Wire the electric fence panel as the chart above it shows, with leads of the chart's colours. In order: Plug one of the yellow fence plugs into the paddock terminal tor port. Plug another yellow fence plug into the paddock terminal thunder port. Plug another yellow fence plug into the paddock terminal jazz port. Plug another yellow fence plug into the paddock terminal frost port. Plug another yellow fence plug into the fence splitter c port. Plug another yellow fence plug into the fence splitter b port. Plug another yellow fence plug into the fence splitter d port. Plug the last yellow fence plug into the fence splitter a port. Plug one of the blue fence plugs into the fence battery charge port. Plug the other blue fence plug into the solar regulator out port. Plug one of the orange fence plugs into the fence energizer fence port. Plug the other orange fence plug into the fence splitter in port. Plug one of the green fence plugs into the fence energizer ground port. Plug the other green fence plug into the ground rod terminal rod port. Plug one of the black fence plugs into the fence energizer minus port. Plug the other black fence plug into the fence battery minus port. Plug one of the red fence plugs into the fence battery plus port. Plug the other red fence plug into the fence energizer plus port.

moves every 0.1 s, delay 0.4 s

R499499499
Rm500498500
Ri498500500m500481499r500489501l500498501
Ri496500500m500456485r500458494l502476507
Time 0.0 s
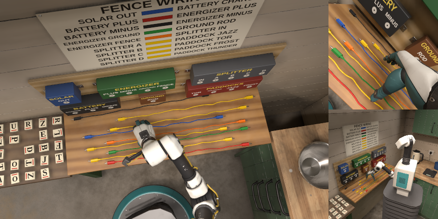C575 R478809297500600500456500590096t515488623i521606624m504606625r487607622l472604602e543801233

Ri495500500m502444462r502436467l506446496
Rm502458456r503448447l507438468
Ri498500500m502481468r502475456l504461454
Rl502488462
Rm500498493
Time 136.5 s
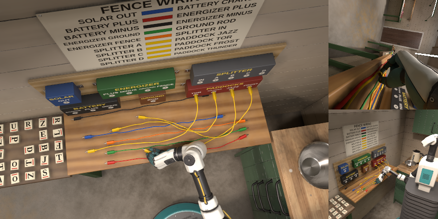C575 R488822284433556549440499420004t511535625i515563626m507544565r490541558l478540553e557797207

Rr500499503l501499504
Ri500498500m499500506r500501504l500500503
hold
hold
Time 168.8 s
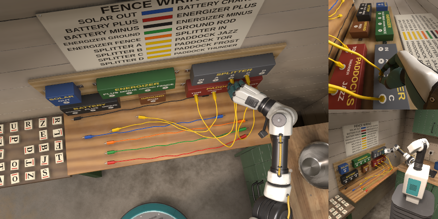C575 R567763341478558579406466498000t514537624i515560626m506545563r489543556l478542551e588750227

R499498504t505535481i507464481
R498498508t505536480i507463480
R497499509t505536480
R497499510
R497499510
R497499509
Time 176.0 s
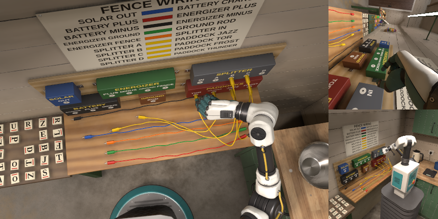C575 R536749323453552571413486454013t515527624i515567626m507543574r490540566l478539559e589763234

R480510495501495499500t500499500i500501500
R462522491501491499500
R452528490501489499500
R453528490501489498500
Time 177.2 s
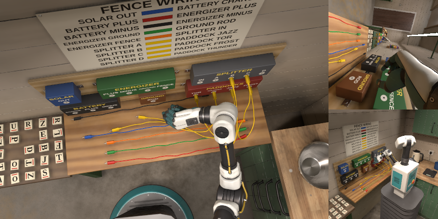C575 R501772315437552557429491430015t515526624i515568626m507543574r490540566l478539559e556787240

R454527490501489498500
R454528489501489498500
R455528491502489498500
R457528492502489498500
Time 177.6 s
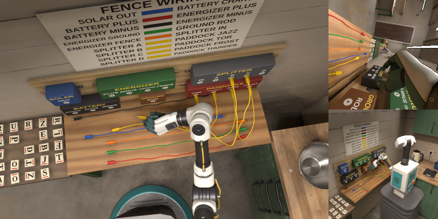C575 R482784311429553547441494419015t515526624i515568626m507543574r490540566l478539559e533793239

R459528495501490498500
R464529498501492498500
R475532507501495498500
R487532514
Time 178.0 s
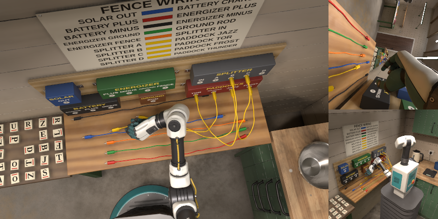C575 R463796306424553536455497411015t515526624i515568626m507543574r490540566l478539559e512792237

R496521511
R500507504500500500500
R500499499
hold
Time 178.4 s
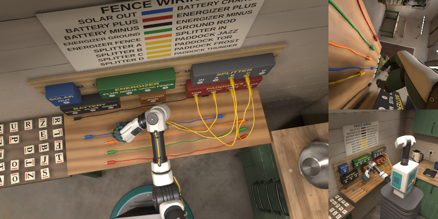C575 R450810307421555529465498406015t515526624i515568626m507543574r490540566l478539559e505788240

hold
hold
R499506500
R499514500
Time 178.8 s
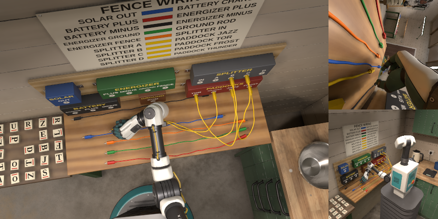C575 R450814309421555529465498406015t515526624i515568626m507543574r490540566l478539559e505787241

R499515499
R499512499
R499507502
R498503507
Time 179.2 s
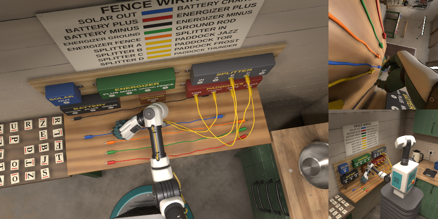C575 R450817309421555528465498406015t515526624i515568626m507543574r490540566l478539559e505787242

R497499510
R497498509
R498499503
R499501498
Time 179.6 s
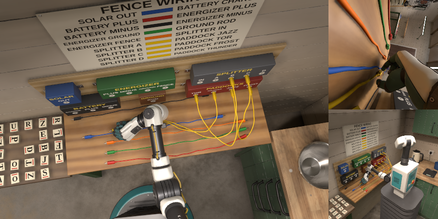C575 R450821310421555529465498406015t515526624i515568626m507543574r490540566l478539559e506786243

R499504496
R499507498
R499505499
hold
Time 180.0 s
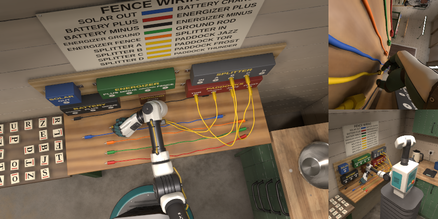C575 R449821313421555528465498406015t515526624i515568626m507543574r490540566l478539559e506784246

Rt502505500i501493500
hold
hold
Rt501505500i501490499
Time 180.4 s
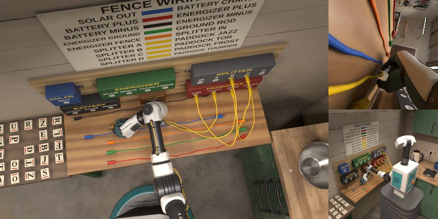C575 R449822312421554529465499406015t513526624i514568626m507543574r490540566l478539559e506783246

Ri501490499
Rt501504500i501489499
Rt501505500i502488499
R500504500i502487498
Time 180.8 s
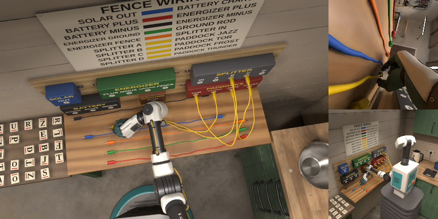C575 R449822312421554529465498406010t514530624i514567627m507543574r490540566l478539559e506783246

Rt501504499i502488497
Rt502511496i503481493m500500498r500501498l501501498
Rt503518493i505474490m500500497r500500497
Rt503518493i505474489m500500497l501501497
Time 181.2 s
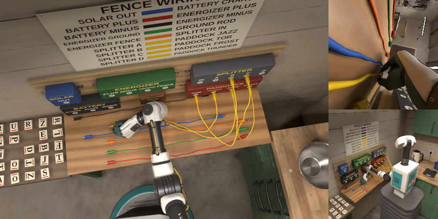C575 R449822312421554528465498406005t514533625i515564628m507543574r490540566l478539559e506783246

Ri504474490m500500497r500500497
Rt501516494m500500497r500500497l501500498
Rm500500497l500500498
Ri505474490m500500497r500500497l500500498
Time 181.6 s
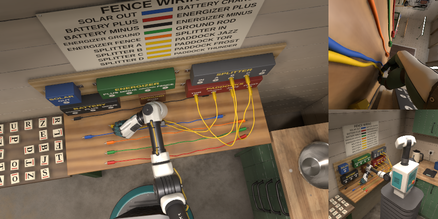C575 R448821312420553528465498406000t516537623i518561627m507543572r490540564l479540558e506783246

hold
R501503500m500500497r500501497l500501498
R500500500
R500498500m500500497r500501498l500501498
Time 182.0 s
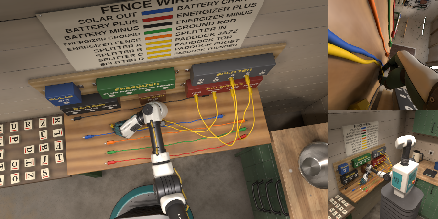C575 R449822312421554528465498406000t515538623i515561627m507543568r490540561l479540555e506784246

R500495500
R503489497
R508480491t498512496i503483494m500501499r500501499l500501499
R514472488499502501500t497507498i502488496m500501499
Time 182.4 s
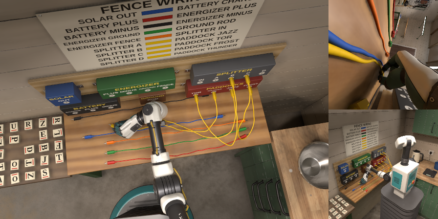C575 R449822312421554529465498406000t515537623i515560627m507543565r490541558l478541553e506784246

R518466491497504503500t497509497i502487496m500501499
R522460495495506505500t499512496i503485495r499501499
R523455498493508506500t500515495i503483494
R524452500491509507500t501517494i503482493
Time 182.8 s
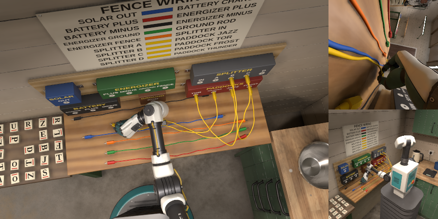C575 R451817311422555529464498407001t515536624i516559626m507544564r490542557l478542551e507787242

R524450501491510508500t501519493i503480492
R525448501490511509500t502521492i504478491
R525448501490511509500t501521492
R526447502490511509500
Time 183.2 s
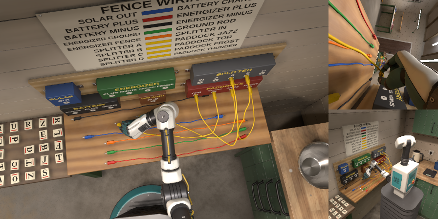C575 R461800309421552533455488411002t514535624i516558626m507545563r490543556l478542551e517791241

R526447503491511509500
R526448503491511509500
R527451503491512509500
R531455503493512507500
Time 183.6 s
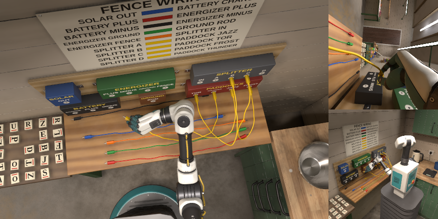C575 R472779310421549538445471422001t513535624i516558626m507545563r490543556l478542551e532791242

R536461504495511505500
R541468506496511503500
R546477507497510501500
R549482507499510499500
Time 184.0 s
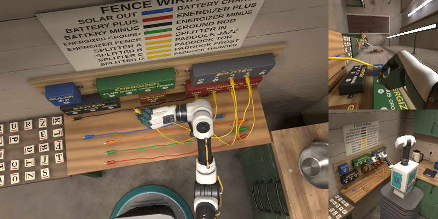C575 R484759312423545544437454437001t513535624i516558626m507545563r490543556l478542551e550786243

R552485507501510498500t501515495i503485495
R552487507501510498500t500510497i502489497
R553488507501510497500
R553489507501510497500i501489496
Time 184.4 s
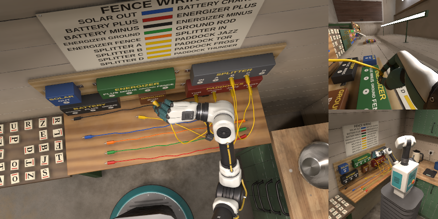C575 R503747316429546553430450450001t513535624i516558626m507545563r490543556l478542551e572776240

R554489508501510497500t501510497r500501500
R554488508501510496500
R554488508501510496500
R553488508501510497500
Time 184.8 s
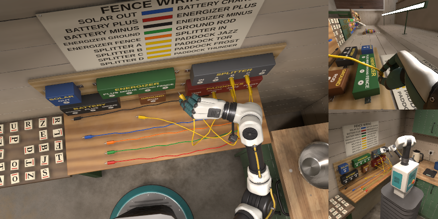C575 R526742320439548563421453460002t513535624i517559627m507545563r490543556l478542551e590763232

R552489508501510497500
R552489508501510496500
R552490508500509496500
R549494508500509495500
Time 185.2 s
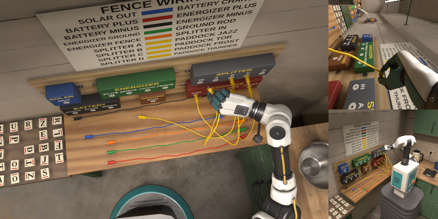C575 R549738325451550572414457471002t513535624i517559626m507545563r490543556l478542551e600750226

R545499508501508494500t502511496
R539507508501506492500t502514496i501487496
R532516507501503490500t502510497i501489497
R524526507500501488500t501512496i501487496
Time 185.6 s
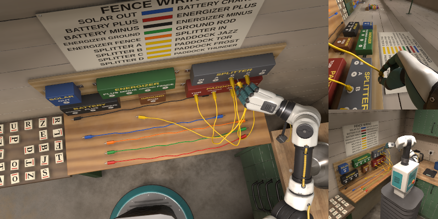C575 R575734330466551579409463484002t513535624i517559626m507545563r490543556l478542551e602744225

R519533506500499486500t501509497i502488496
R516538506500498485500
R513539507500498485500
R509535511500499487500t501512496i502487496
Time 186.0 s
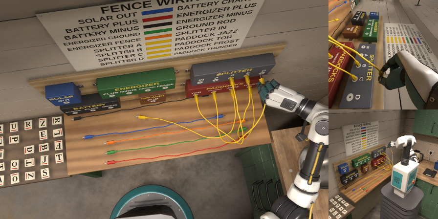C575 R590741333477554581404475489001t514536624i516559627m507545563r490543556l478542551e600745229

R505526517500499490500t500514495i502485495
R500516517t501516494i503483494
Rt501518493i503481493
Rt501515494i502483494
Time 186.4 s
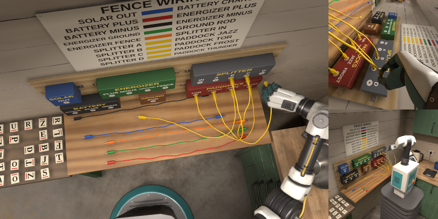C575 R596756336485557581401493486002t514535624i516559626m507545563r490543556l478542551e595750235

R499497497500500499500t500509497i500489496
hold
hold
hold
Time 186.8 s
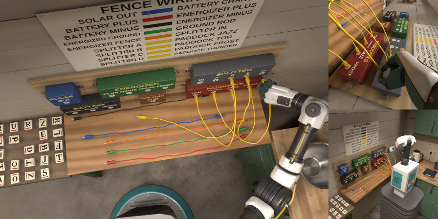C575 R597763342487557581401499485000t514537623i517559627m507545563r490543556l478542551e590750241

hold
hold
hold
hold
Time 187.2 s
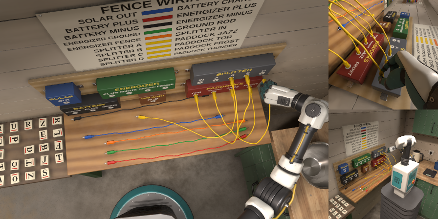C575 R597762342488558581401500485001t514536623i516559626m507545563r490543556l478542551e590750241

R498498498
hold
R497498499499502500500
R497499502498506500500
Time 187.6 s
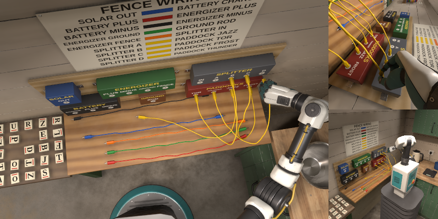C575 R597762342487558581401500485001t514536623i516559626m507545563r490543556l478542551e590750241

R496499503498506499500
R496498504
R497497504
R498498503
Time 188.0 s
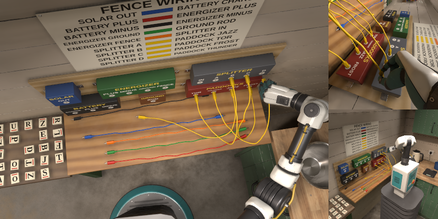C575 R596763343491559580401500488001t514536623i516559626m507545563r490543556l478542551e590751241

R499498502
R498498502
R498497502
R498498502
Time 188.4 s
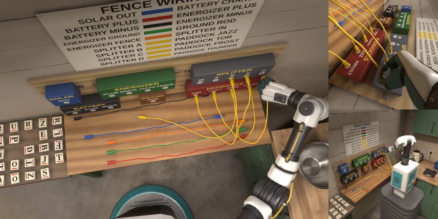C575 R596763345493560580400501491001t514536623i516559626m507545563r490543556l478542551e588752243

R498498502t500510497i502488497
Rt500512496i502486496
Rt501514495i503484494
Rt501516494i503482493
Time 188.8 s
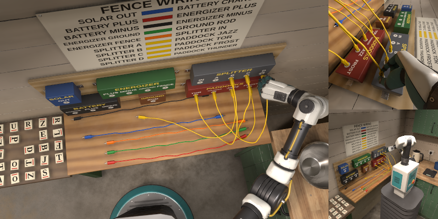C575 R596763346493560580400501491001t514536623i516559626m507545563r490543556l478542551e587751245

Rt501519493i503480492
Rt501521492i503479492
hold
hold
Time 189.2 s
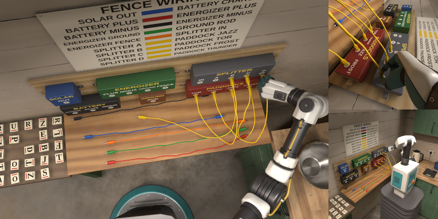C575 R596763346493560580400501491001t514536623i516558626m507545563r490543556l478542551e587751245

Rt501520492
R498498502t503529486i505469485
R497498505t504534482i506464480
R497499508t504535481i506462479
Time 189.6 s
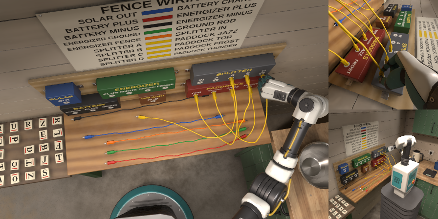C575 R596763346493560580400501491000t514536623i517559626m507545563r490543556l478542551e587751245

R497498509i507462479
R496498509
R496499509
R496498508
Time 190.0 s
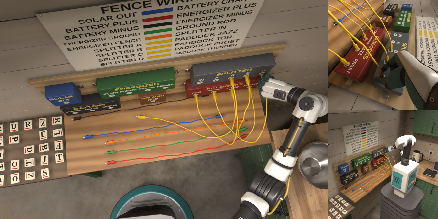C575 R596763348493560580400500491000t514538623i517559626m507545563r490543556l478542551e585750247

R496498508
Rt506532484i508460477
hold
hold
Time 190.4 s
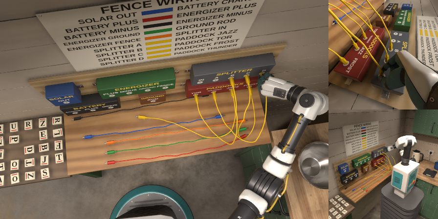C575 R595763349493560579400501491000t514538623i517559627m507545563r490543556l478542551e583748250

R498499503t504526488i506467483
R498499499t502520492i504473488
R498499498t502516494i503477491
R498498497t502513496i503481493
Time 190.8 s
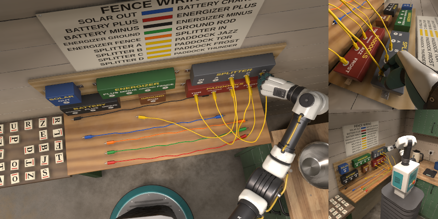C575 R595763349493560579400501490000t515537623i516558626m507545563r490543556l478542551e583748250

R499499496t502511497i500484494
R499500495t501510497i496486495
Rt502508498i498490496
Rt503505499i499494498m500500501
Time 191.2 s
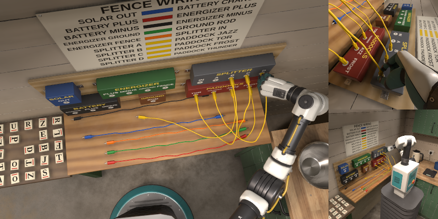C575 R595762349493559580400501491000t515536624i522557627m507545563r490543556l478542551e585750247

Ri501493498m500500502r500499501l501499501
Ri501494498m500500503r500499502l501499502
Rt503507498i501493498r500499503
Ri501492498
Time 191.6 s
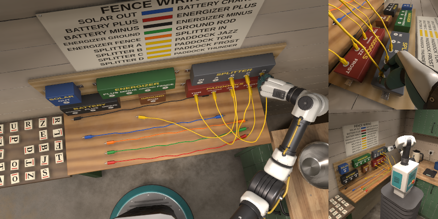C575 R595763348493560580400501491002t514534624i516558626m507545563r490543556l478542551e586750246

Rt503506498i501494498r500500501
R499497498t501502500i501498500r500500499
Rt500498500i500501500m500500499l500500499
Rt500496500i500503499
R499498499t500494500i499504499
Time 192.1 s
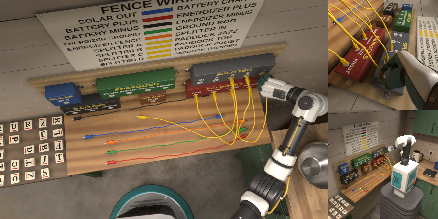C575 R595763348493560580400500491002t514535624i516559627m507545566r490542559l478541553e586750246

Rt500492500i499510498m500499503r500499503l501498502
R498497496t501495500i499508499m500499504r500499505l501498503
R501491484t501498500i500504500r500499504l501498503
R503484470500499500500i500499500m499500502l500500505
